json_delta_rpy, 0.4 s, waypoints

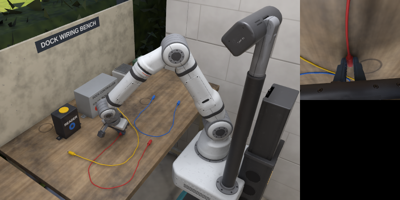R 449 196 897, 7 -41 -91, 99 16 0, 13. Camera -219 873 1761, 48 -65 -58, -81 -59 -1

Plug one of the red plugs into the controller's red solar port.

{"arm": {"position": {"x": 14.3, "y": -5.1, "z": 44.7}, "rotation": {"roll": 0.0, "pitch": 0.0, "yaw": 19.3}, "grip": 0.00}}
